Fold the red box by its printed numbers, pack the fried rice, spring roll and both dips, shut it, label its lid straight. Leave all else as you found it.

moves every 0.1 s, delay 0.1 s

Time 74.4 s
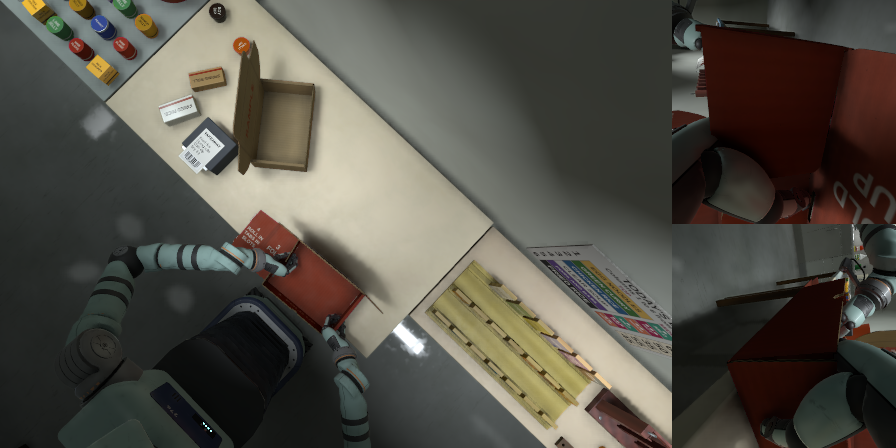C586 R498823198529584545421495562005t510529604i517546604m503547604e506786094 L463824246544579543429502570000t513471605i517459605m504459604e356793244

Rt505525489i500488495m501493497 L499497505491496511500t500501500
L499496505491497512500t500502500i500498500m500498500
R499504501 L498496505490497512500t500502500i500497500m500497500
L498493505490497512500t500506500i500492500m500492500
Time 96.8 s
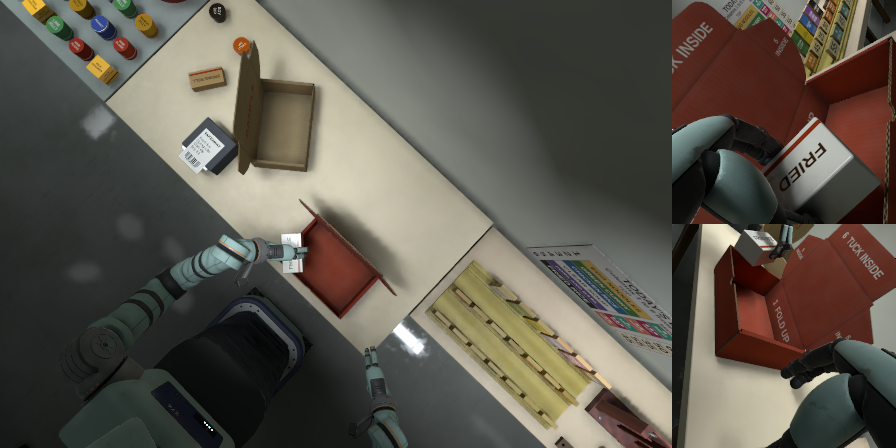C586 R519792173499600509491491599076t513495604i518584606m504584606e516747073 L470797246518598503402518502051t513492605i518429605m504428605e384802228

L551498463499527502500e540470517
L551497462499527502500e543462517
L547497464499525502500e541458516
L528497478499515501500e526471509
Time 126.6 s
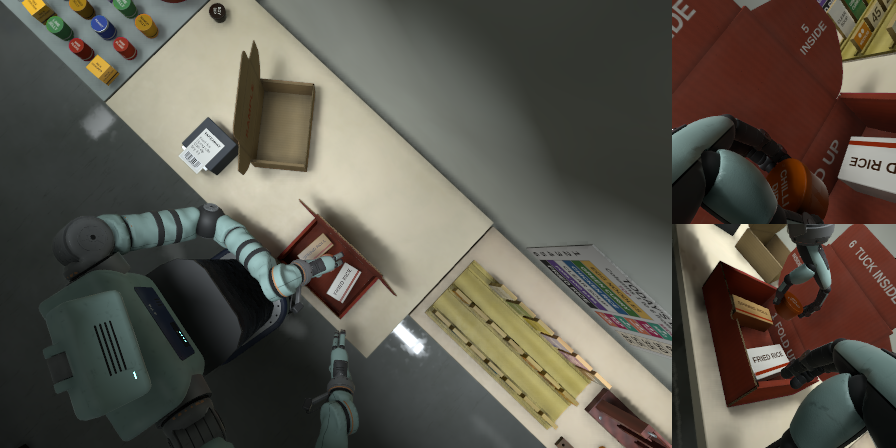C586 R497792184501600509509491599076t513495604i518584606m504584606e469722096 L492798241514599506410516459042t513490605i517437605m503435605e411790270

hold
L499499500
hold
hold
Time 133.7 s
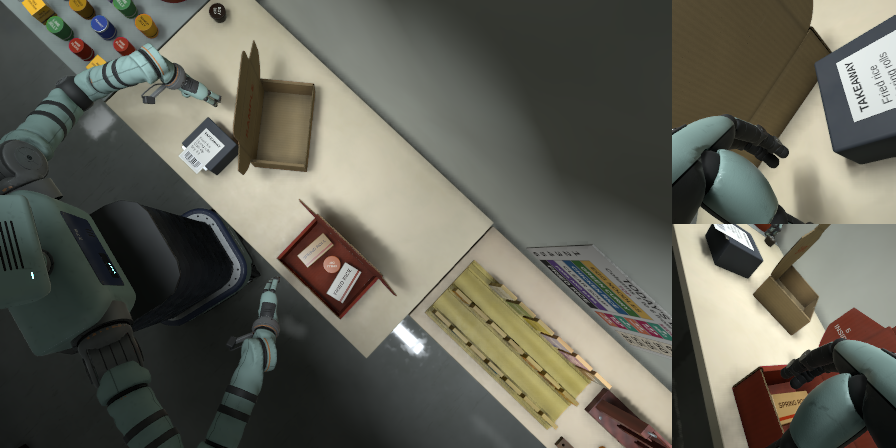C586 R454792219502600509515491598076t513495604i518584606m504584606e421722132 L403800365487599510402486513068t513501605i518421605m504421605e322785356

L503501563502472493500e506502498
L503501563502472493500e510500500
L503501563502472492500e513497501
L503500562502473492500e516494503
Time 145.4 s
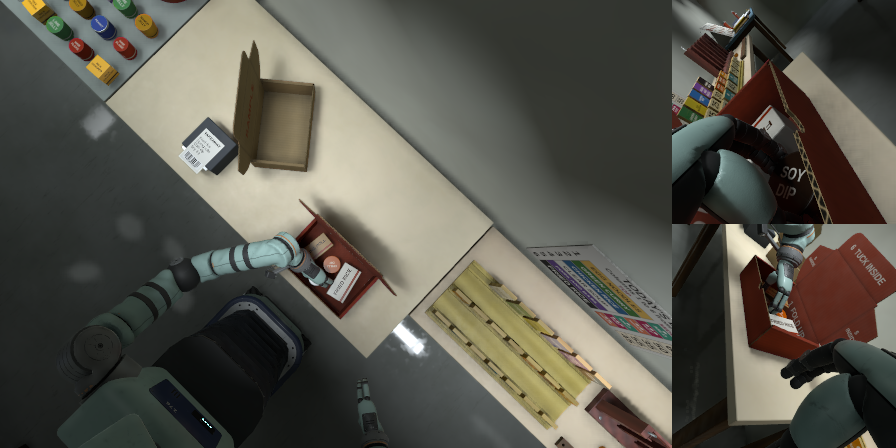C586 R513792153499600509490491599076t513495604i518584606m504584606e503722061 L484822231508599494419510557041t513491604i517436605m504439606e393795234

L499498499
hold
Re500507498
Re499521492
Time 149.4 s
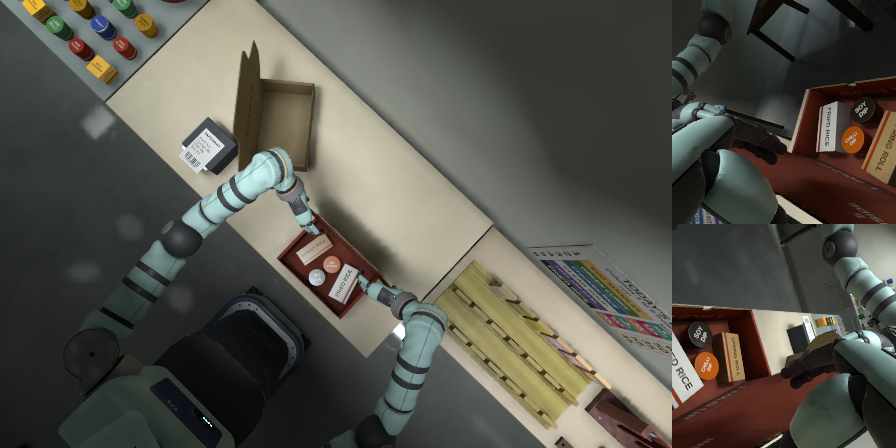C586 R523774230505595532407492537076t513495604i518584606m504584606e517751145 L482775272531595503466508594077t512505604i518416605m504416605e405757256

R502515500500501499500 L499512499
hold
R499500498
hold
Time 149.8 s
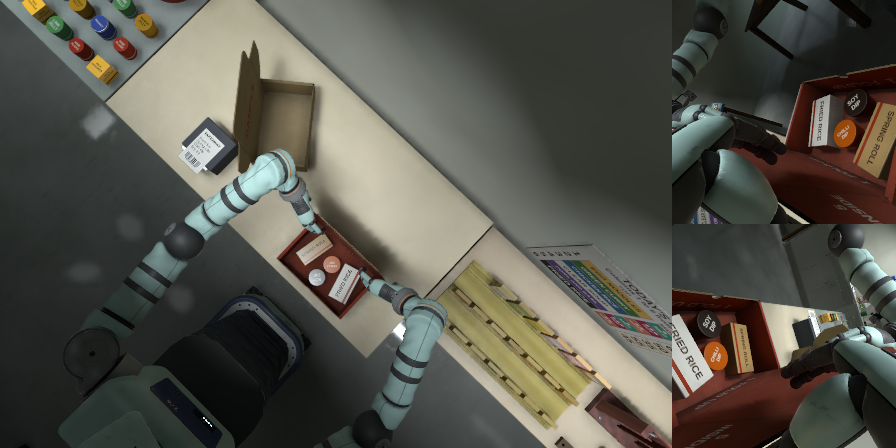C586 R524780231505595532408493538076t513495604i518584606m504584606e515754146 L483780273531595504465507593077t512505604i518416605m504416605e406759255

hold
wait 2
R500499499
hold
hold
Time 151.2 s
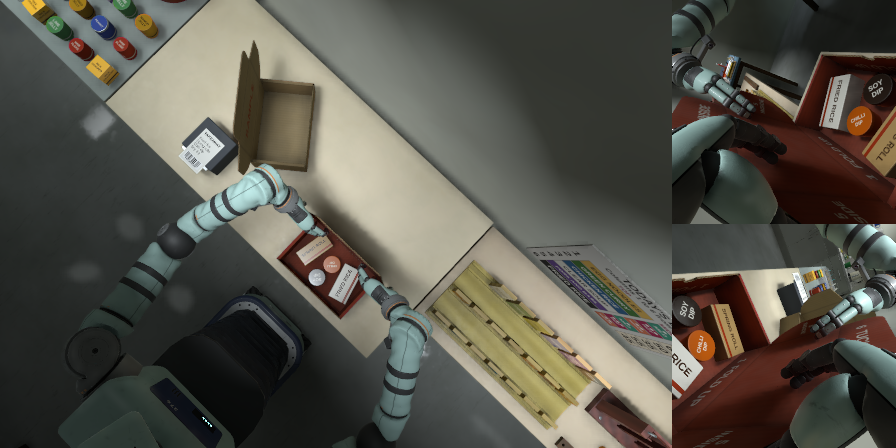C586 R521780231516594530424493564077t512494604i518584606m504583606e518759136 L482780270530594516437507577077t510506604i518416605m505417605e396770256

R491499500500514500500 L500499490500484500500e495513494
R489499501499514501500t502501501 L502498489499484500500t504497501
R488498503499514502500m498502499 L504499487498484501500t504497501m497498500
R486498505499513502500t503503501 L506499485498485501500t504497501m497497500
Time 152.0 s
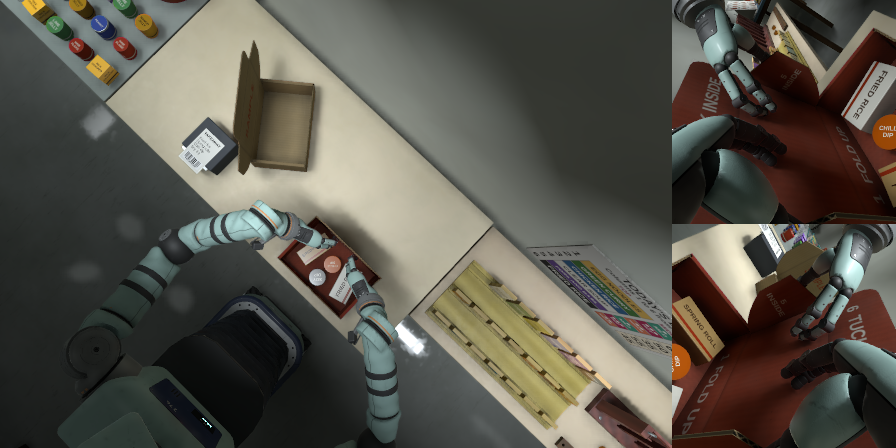C586 R512780234521595522448492585077t513494604i518584606m503584605e518759136 L486780260521595522414508550076t513505605i518416605m502417605e396776252

R508498494501493499500 L493499508501507499500
R517499489501486498500t502503501m500501500 L488499516502515499500m500498500
R519499489501482497500m501499500 L488499518502518499500m501500500
R515499493501483498500t500502501 L492499516502517498500m501502500
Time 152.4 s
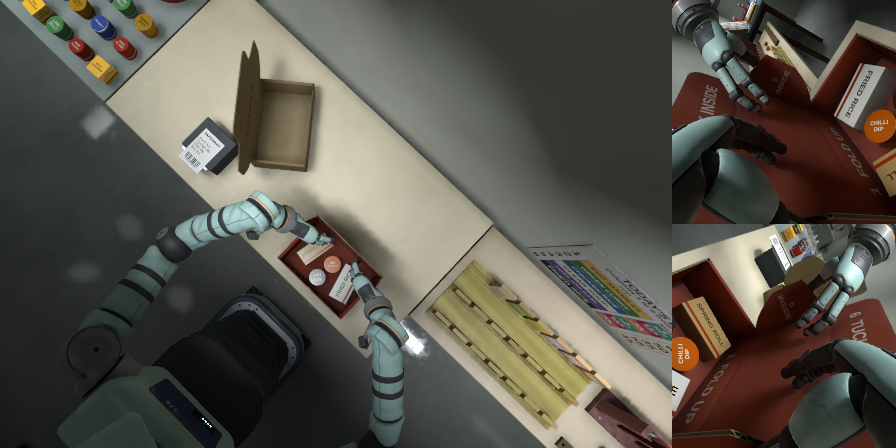C586 R518780231520594527434492574076t515496605i518584606m502585605e519759134 L482780265526594520424508565076t515504605i518416605m502414605e394774254

R508499497501490499500t499501500m501499500 L496498508501510499500t500499500m501502500
Rt498499500 L498498502501503500500t498501500
R499498498
R499498498500500500500 L498498499
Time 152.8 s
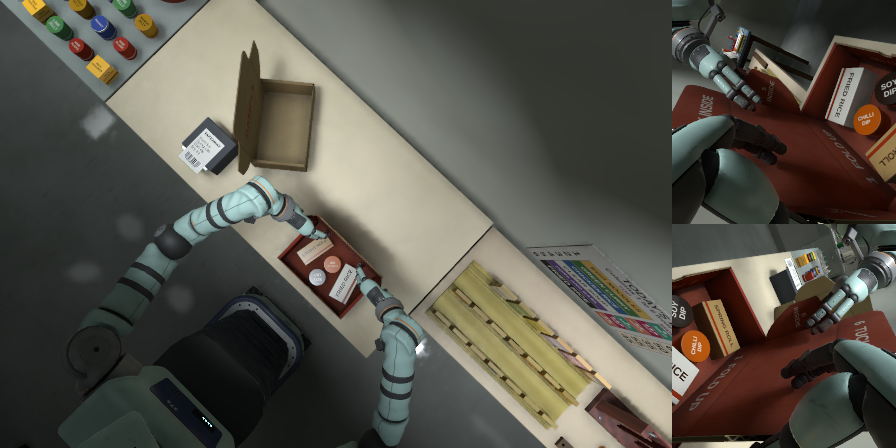C586 R520780230518594530427492568076t514496605i518584606m503584605e519759134 L482780268529594518430508571076t514504605i518416605m503416605e394772255

R499498499t499499499
hold
R498496498 L499495499499499500500
R491483492 L496479495496497498500
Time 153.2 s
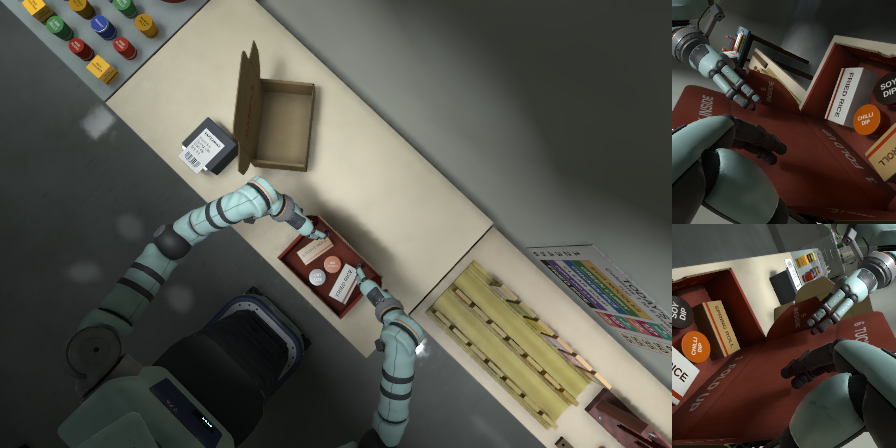C586 R520780230517594530427492568076t513495604i518584606m503584605e519759134 L481779268529594518430508571076t513505605i518416605m503416605e394772255

R482472485 L492462491491495496500e498493505
R468480476499501500500 L492462489483491493500
R456498473498502501500 L495470490477486490500
R453517484496508505500 L496475492474484488500
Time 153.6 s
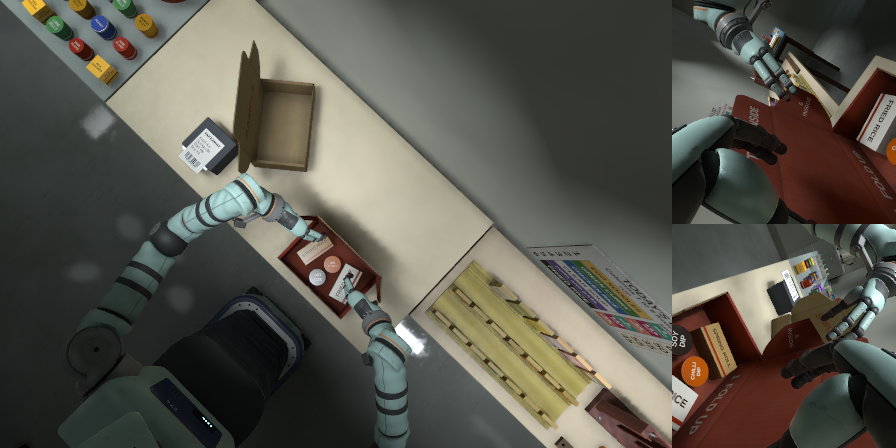C586 R510773222518594529428493569077t512495604i518584606m503584605e521756129 L479766264535594504424526560076t513505605i518416605m503416605e392771257

R456531498493514508500 L498477494473484488500
R458538506491516509500e490521514 L503478497472484488500
R458540509490517510500 L510480501475485489500
R459540509491518510500 L524488511484490493500e521502489
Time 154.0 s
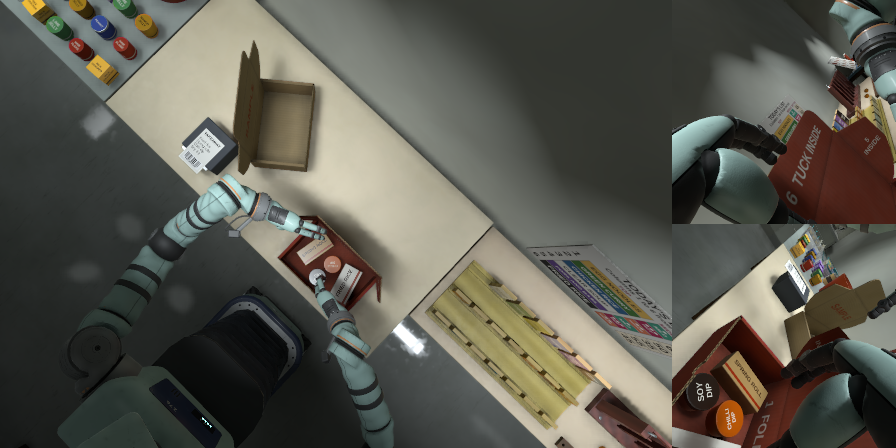C586 R488789222511599512448495585077t512495604i518584606m503584605e518764130 L481755261555580476421559519076t513505605i518416605m503416605e389779253

R462539507492516509500 L534498519493496497500
R477534504495509505500 L524511513
R492529501 L508521503
R498527499500499500500 L500525499
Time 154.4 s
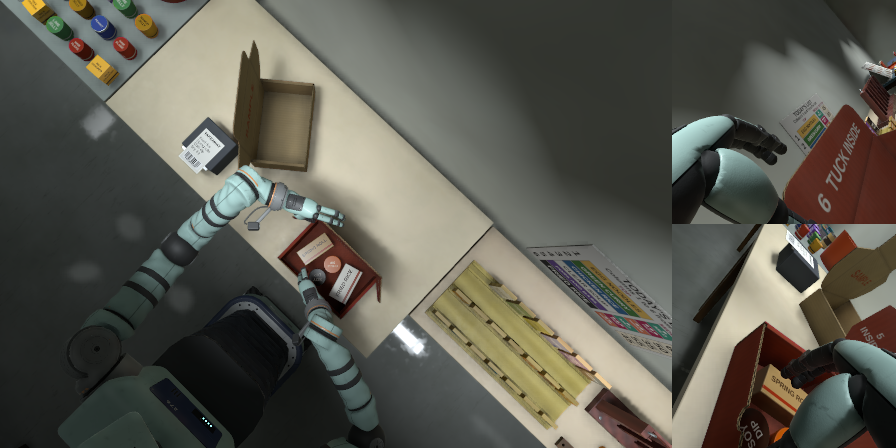C586 R478805224504600503461498592077t512495604i518584606m503584605e512773135 L491760267557577473422562512076t513505605i518416605m503416605e397778250

R499524499 L499523499
R499514499 L499515499
hold
R500499499
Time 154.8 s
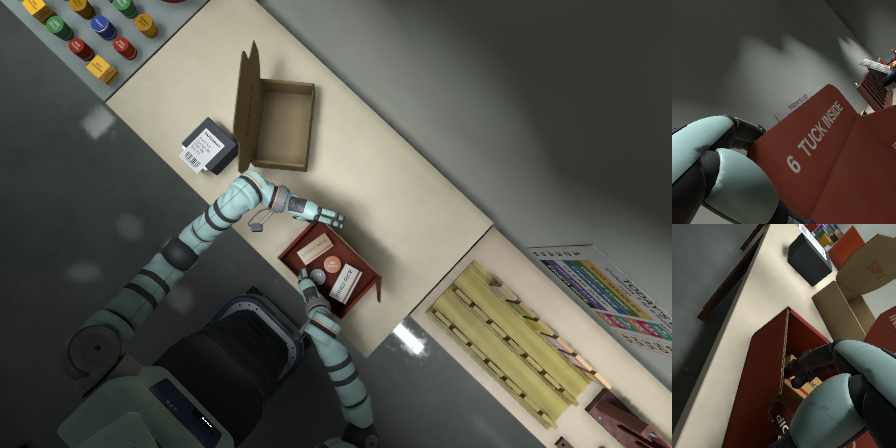C586 R478812224504600503460498592077t512495604i518584606m503584605e510777133 L491767267557577473422562512076t513505605i518416605m503416605e395782248

hold
R500498499500499500500 L499498499501501500500
R499498499500496500500 L499498498503505498500
R499498500500493500500 L499498497505509497500
R499499500500491500500 L500498497506511497500
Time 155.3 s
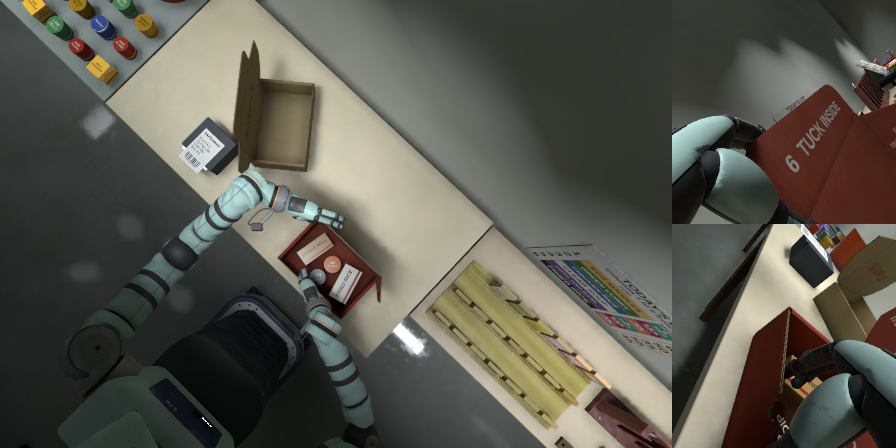C586 R478812224504600504457498590077t512495604i518584606m503584605e511776134 L491767266557577473424563518076t513505605i518416605m503416605e396781248

R499499500500491500500 L500498497507512497500
R499498500 L499498496508514497500
R499498500501498500500 L498499496509515497500t499500499
L497499497510515497500
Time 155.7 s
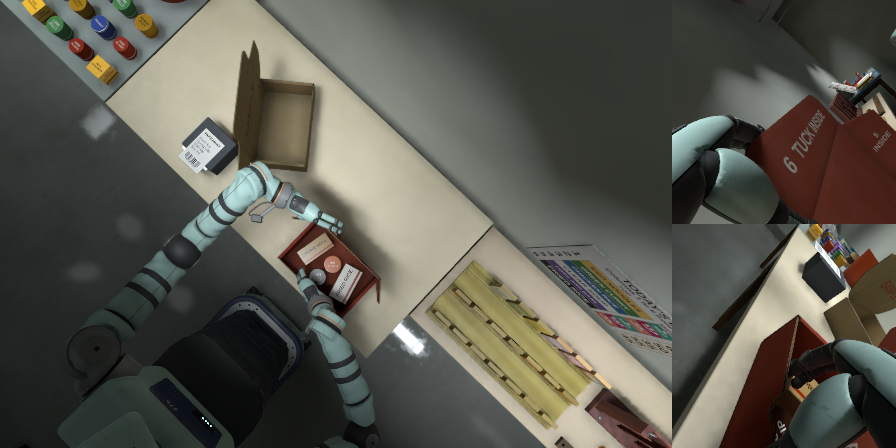C586 R478812225503600504448498585077t513495604i518584606m503584605e511775135 L491766265555578470433563539076t515505605i517416605m503416605e400775250

R499498499500500500500 L497499497510516497500t496501499
L498500497511516498500t494502499i501501501
L498501496513514500500t492503499
Rt499500501 L497502495515513502500t490504499
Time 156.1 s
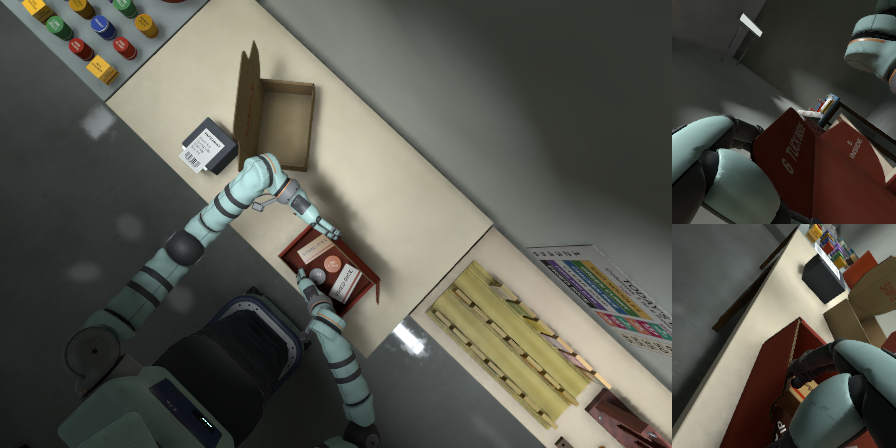C586 R477812225503600504448498585077t513495604i517585605m503584605e511775135 L490767264551580469447558562074t519502605i516415605m503416605e404768252

Ri501498500 L497503495516511504500t489505499i503503501
L498504495517509505500t487506498i503504501
R500499499 L498504496518506507500t486508497i504505501
L498504497519504508500t485509496i504506501
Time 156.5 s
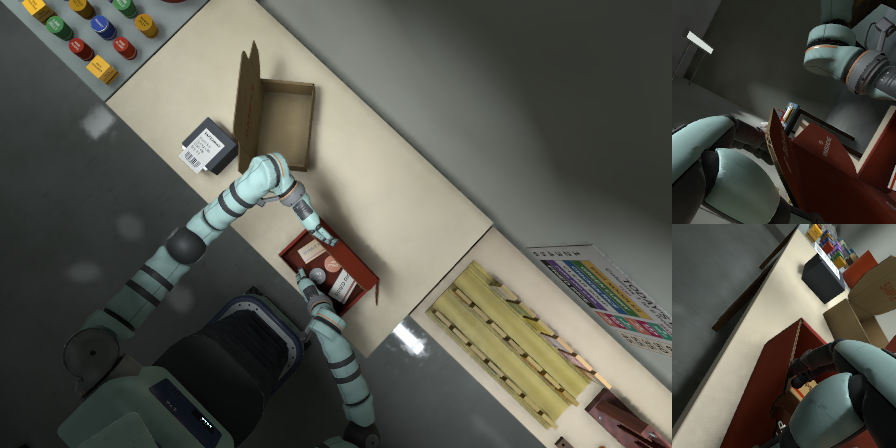C586 R477812225503600504448498585077t513495605i517584605m503584605e511775135 L489768263544588481454540580073t518500606i515413605m503416605e406763253

L498503497520503509500t486510496
Rt498500500i502498501 L499503498520502509500t488511496i505506501
L499504498519501508500t489511496i505506501
Rt498500499i502497501 L499504498519499509500t490511496e507496497
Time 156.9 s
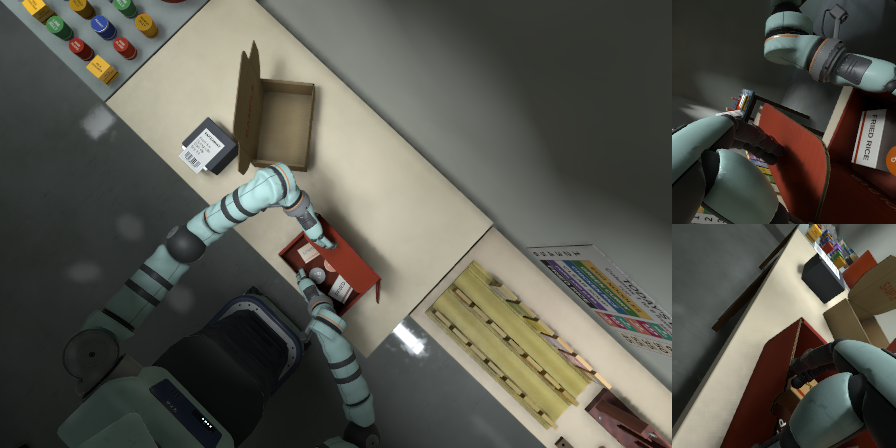C586 R478812225503600504448498585077t513495605i517585605m503584605e511775135 L489770262533594504454512588077t509505604i516415604m503416605e407760254

L501506499517497509500t498503499i504507502e508496496
Ri502496501 L502507499514495508500t507496502i502506502
L502507500510496506500t509494503i499500501
L500505501502499502500i497497500m502502502
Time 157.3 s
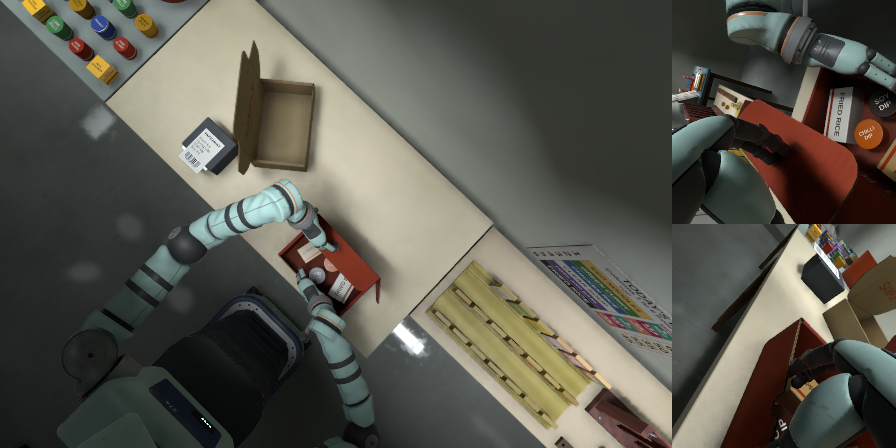C586 R477812225503600504448498586076t513496604i518584605m503584605e511776135 L489771262522594526450488586079t507509603i521421606m501415604e409759253

Rt498499500 L498501501493502497500t504497501i497496499m503502502
Ri501496501 L497498501489503494500
Rt497500500 L497496501488503494500m503502501
L498496501487501495500
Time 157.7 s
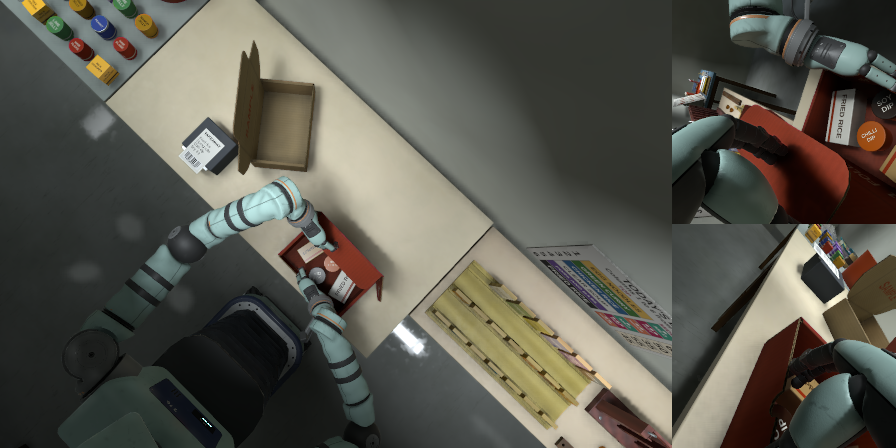C586 R478812225503600504448498586077t513494604i518583605m503584605e511776135 L489771262527595517452498588077t512505604i518417606m503415605e408760253

L499497501487500495500
L499497500486500494500m499500500
L498496501487498493500m498499499
R499498499500503500500i501498500 L490492506491487493500
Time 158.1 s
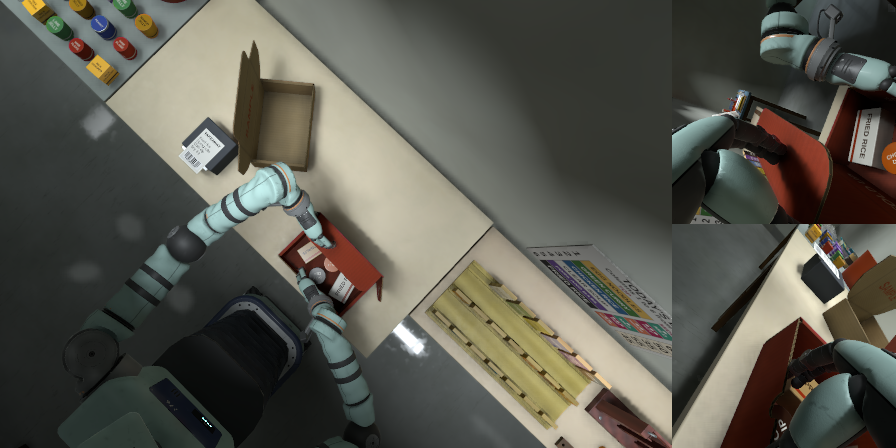C586 R478812225503600504448498585077t513494604i518582606m503584605e511775135 L488769262537593495455523586077t512506604i517416605m505417606e406762254

R500494498500506500500t497502500i501499500 L482488510495478492500
R503474497501506499500 L484491508495483492500
R507454495504503499500t500501500i500502500 L490496505494492492500
R517449491508495500500t501500500i499502500e514481487 L494499504494497492500
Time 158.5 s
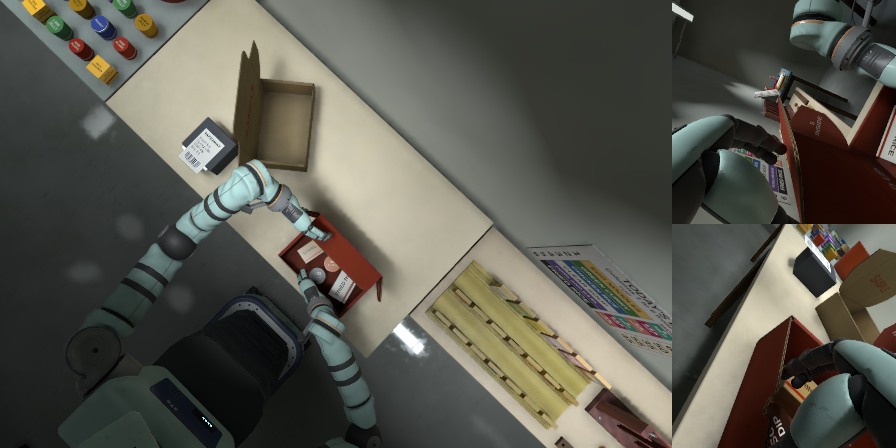C586 R479805224504600506455497589075t510496604i519581606m503584605e514771133 L483766266548587496441536572077t512506604i518416605m503416605e396772254

R526452488512489499500t502499500 L495501503494499492500
R530454488514487499500 L495501503494499493500
R530454488515486499500 L495500504494498493500
R529453488515486499500 L494500504494498492500e499511492
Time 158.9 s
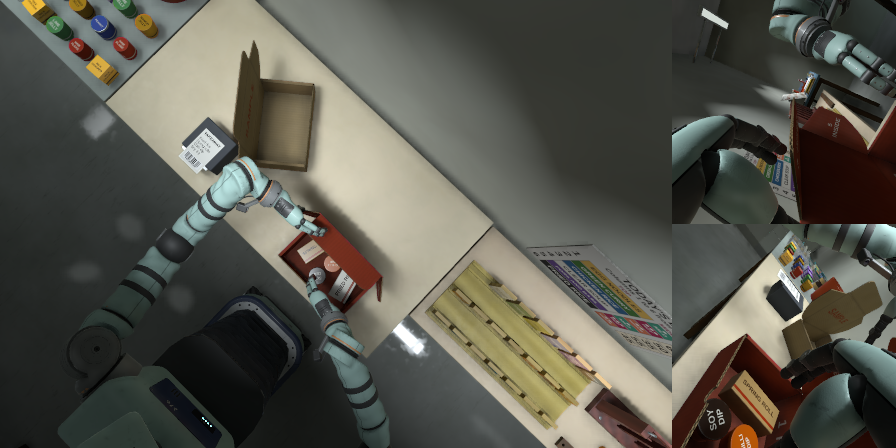C586 R490784220503597524441482579076t512495604i518583606m503584605e519764123 L481767268558581489444549566077t512506604i518416605m503416605e393777252

R530454491514487499500 L494500503494499492500e500511492
R534461498512489499500 L494500503494499493500
R539470507509491499500 L495501504495498493500
R542482517505495499500 L495500504495498492500
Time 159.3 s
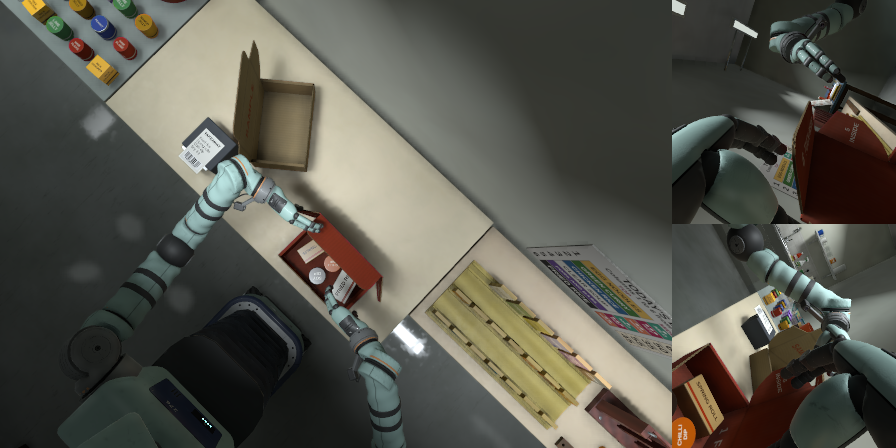C586 R504766218498590543428469562076t512495604i518583606m503584605e521759121 L479767270567572484449561560077t512506604i518416605m503416605e392782249

R540494522503499501500 L495501503494499493500
R528501514507502505500 L497501501496499496500
R515505503512503509500 L499502499
R509507497514504512500 L499502496500499501500
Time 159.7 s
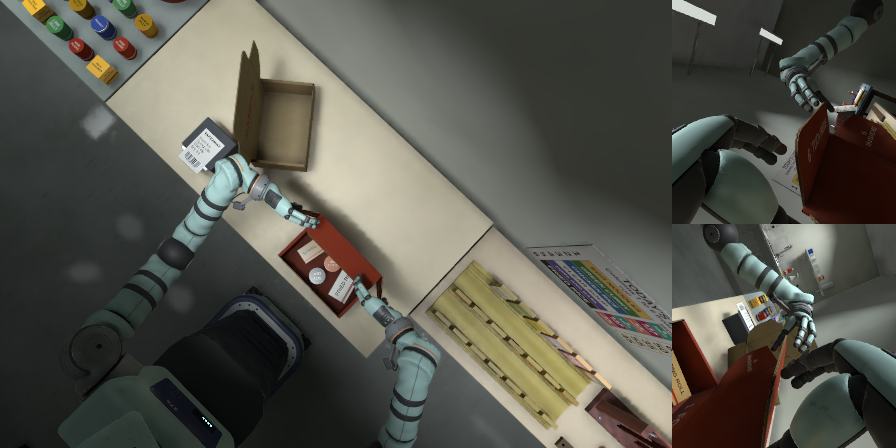C586 R518763225494587549428462558076t512495604i518583606m503584605e520759127 L479768271573565481453569555077t512506604i518416605m503416605e392785247

R508507497514504513500 L499502496500498501500
R508507498515503512500 L500502497
R507508500514503512500 L500503499499499500500
R504513502512505512500 L500503499499499501500
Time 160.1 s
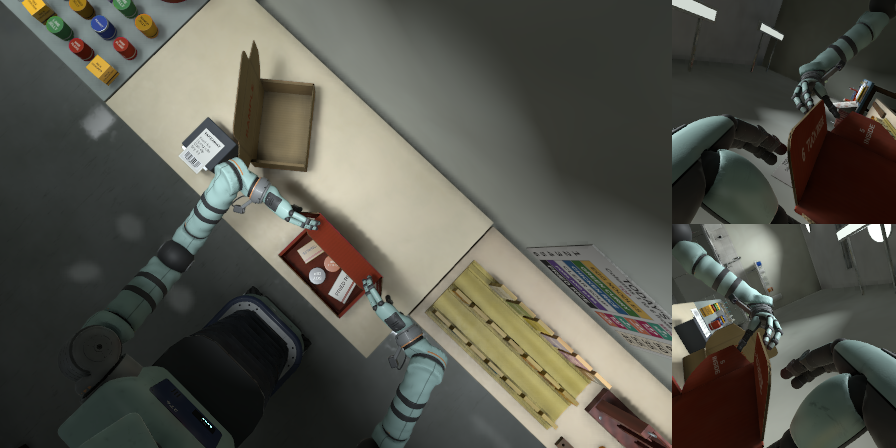C586 R522766225482572567440438550076t512495604i518583606m503584605e516772124 L479769270573566482451569554077t512505604i518416605m503416605e391786246

R500516502509506511500 L499502498499499501500
R498510500505504506500
R498502499 L499499499
R499498499500501500500
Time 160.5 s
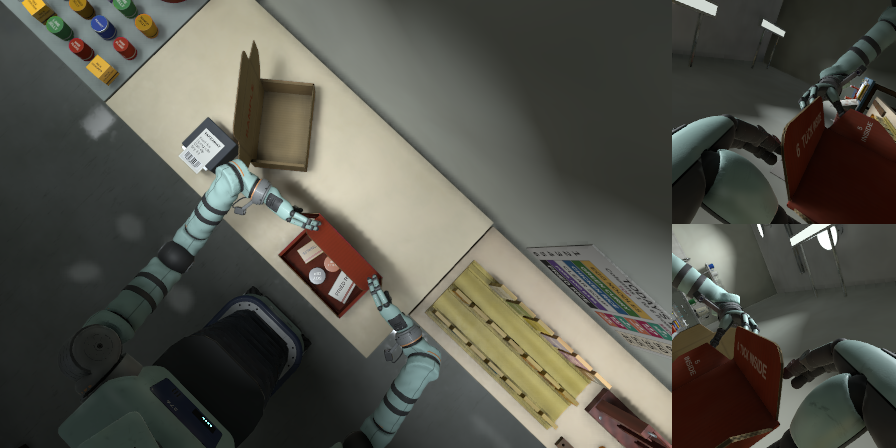C586 R523771226477559578453423544076t512495604i518583606m503584605e509782124 L479771270572567482450569552077t512505604i518416605m503416605e391787246

hold
hold
R488500501497506504500 L503500492495496501500
R478501504495512508500 L507502484490493502500
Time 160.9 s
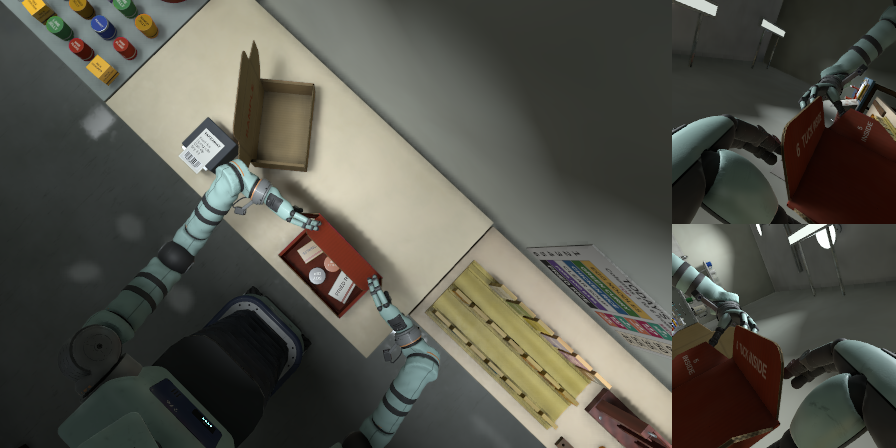C586 R523772226478559578455423546076t512495604i518583606m503584605e509783122 L479771270572566482449569551077t512505604i518416605m503416605e391788244

R476500508498509508500 L509503480487494497500
R479500510503503506500 L509505482489497491500
R482504503504495499500t502502501 L502507485497505492500t502498501e498508491
R484507494503487492500t503503501 L493508485506512495500e493499505
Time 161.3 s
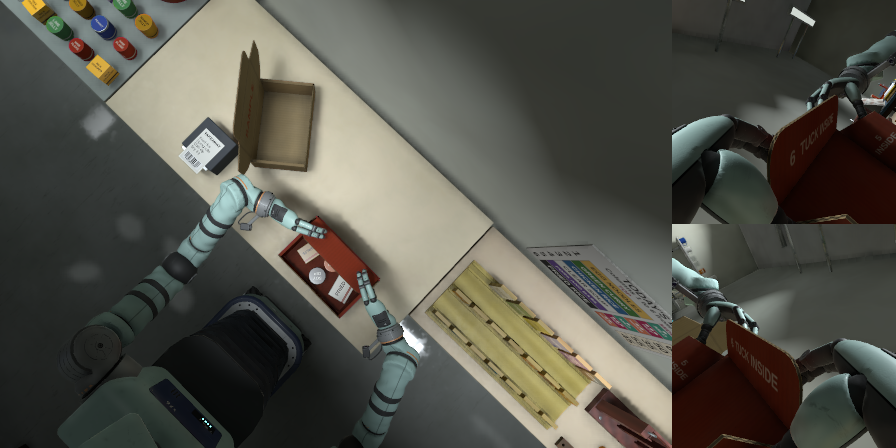C586 R514773229480558579467420550078t510493604i518583606m503584605e505788121 L483773262577559476451579536078t511507604i518416605m503416605e391794238

R484508490503483489500 L488509485510516496500t503497501
R483509487503482489500t504504501 L486508484511518496500t503496501
R480514483503481488500 L482513481512519497500t503496501
R478519481502481486500t503504501 L480519479514519498500
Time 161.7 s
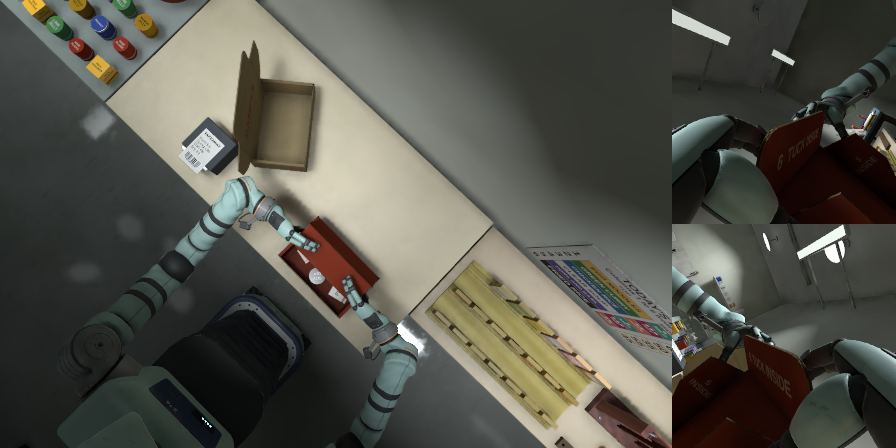C586 R506777224471559575444426536078t512494604i518583606m503584605e505788121 L477777255574559467466574558078t512507604i517416605m503416605e388793240

R477524482499482483500 L481524478518518500500t502496501
R478527484496484479500 L483527478521517503500
R480530486495486478500t501504501 L485531480522514504500t501495501
R484530489495489480500i500500499 L488530484520511504500
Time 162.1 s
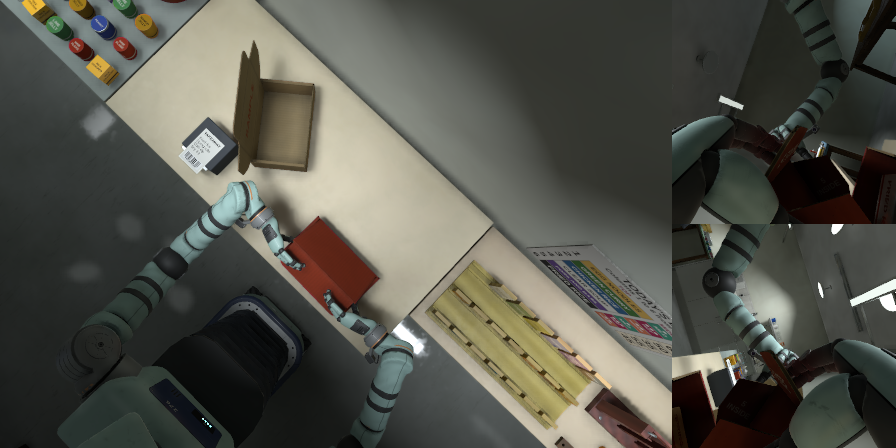C586 R498787218470567567422442523078t514494604i518584605m503584605e506787120 L470787247566568466481558579078t513506604i517416605m503416605e384793242

R490518493497493488500t499505501 L493518491512506503500i501501500
R496506497 L497506496
R499500499500499499500 L499501499501501500500
Rt498506502i500500501 Lt500495501
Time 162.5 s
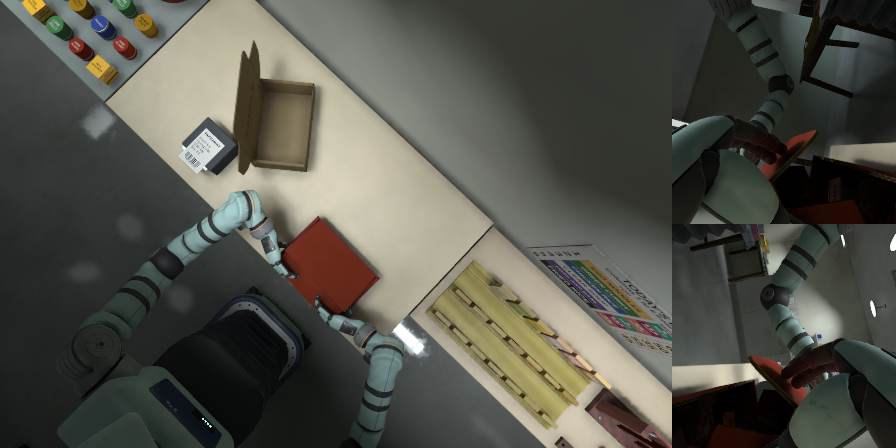C586 R494796214476575561410459516078t514494604i518583605m503584605e506787118 L467796243560575474487541590077t514506604i518417605m503416605e382795241

R499498500m500499501
R499497499499501499500 L499499499501500500500t499495502m500501501
R498488494492509498500 L497499498502496502500i499500501
R498478488484517498500t499504501i500497501m500498500 L494499498503492504500e494507494
